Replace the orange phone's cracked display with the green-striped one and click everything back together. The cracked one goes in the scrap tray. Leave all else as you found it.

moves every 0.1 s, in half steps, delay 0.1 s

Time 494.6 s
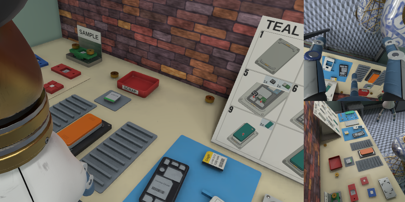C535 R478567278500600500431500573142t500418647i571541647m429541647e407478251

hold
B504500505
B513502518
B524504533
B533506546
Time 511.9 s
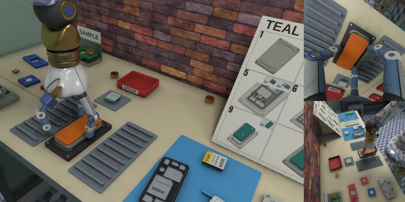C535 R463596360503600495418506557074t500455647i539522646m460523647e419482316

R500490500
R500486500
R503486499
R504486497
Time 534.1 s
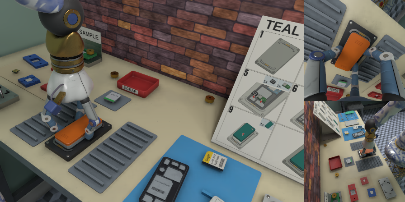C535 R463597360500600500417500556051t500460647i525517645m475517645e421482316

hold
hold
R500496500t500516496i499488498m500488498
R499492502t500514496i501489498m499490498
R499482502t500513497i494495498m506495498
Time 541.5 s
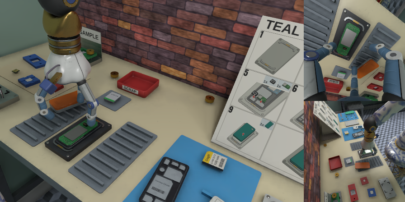C535 R462591366499600500419499559083t500444647i541524646m461523646e420481316

R508500482498496499500t500509500i494496494m505497494
R506502485498496499500t500510498i496497494m503498495
R506506485t500511492i497498496
R504510489500498500500t500510492i499500500m501499500
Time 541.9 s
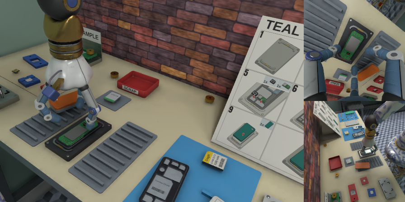C535 R463591361499600500417500556062t500456645i532518638m469518638e420480313

R503514495t500503501i495498497m505497497
R501514498t500499501i500500499m500500499
R500510500t500502496
Rt500504496i499499499m501499499
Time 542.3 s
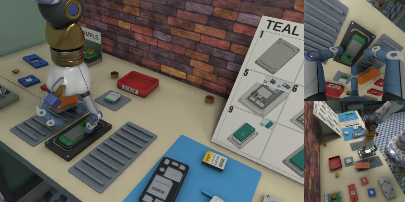C535 R464594360499600500417500556054t500462642i529517636m471517636e421481314

Rt500502497i501501500m499501500
Rt500501498
R500500500
R500510500t500500499
R501522498
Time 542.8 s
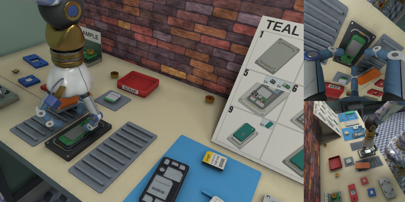C535 R464595360500600500417500556054t500465636i530518636m470518636e421481314

R501526498
R500522500
hold
hold
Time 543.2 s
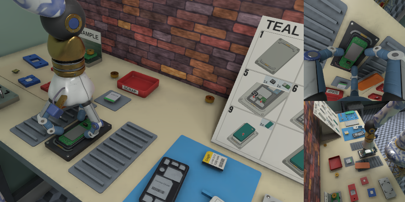C535 R464600360499600500417500556054t500465636i530518636m470518636e422482318

R500500500
hold
Rt500502498i498498497m503498497
Rt500509496i493495497m507495497
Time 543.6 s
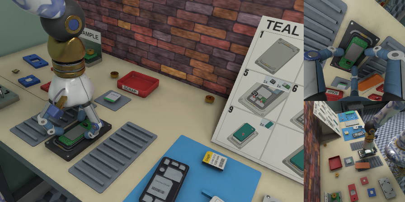C535 R464600360500600500417500556054t500465636i530518636m470518636e422482318

R500502500t500512496i490494497m510494497
R503504499t500509498i491495499m508495499
Rt500497501i502500499m502498498
Rt500500498i498497496m505495496
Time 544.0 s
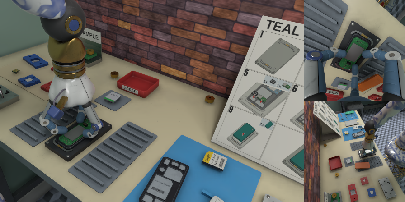C535 R464600360500600500417500556041t500471634i524516634m477516634e422482318

Rt500502497i497496496m506494496
Rm506495497
hold
Rt500504498i495496497m506495497
R500496500
R500494500
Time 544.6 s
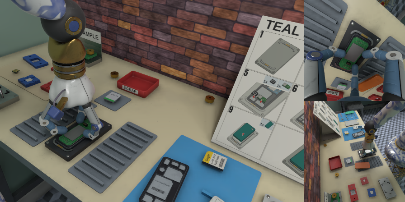C535 R464600360500600500417500556042t500469633i524515633m478515633e422483319

R500494500i497497499m504495498
R500492500
R500486500
R500484500
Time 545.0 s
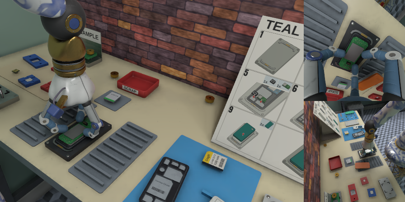C535 R464599360499600500417500556040t500469633i523514632m478515633e422482318

R500490500
R500496500
hold
hold
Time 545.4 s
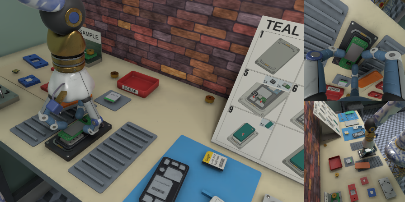C535 R464597360500600500417500556040t500469633i523514632m478514633e422482316

R505496498
R514494496
R519494495
R524498493
R538500489500502500500e508506514
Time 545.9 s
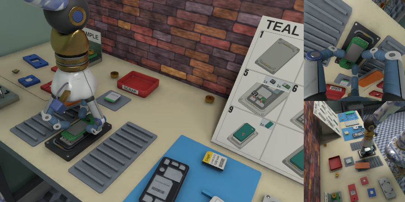C535 R467596359499600500417500556040t500469633i523514632m478514633e422482316

R552500485e513510518
R557500484e518510517
R555502483e521508516
R544506486501500498500
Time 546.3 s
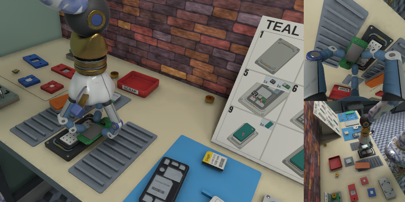C535 R476596357499600500417499556040t500469633i523514632m478514633e425483319

R530512491
R516520495
R505524498
R500522500
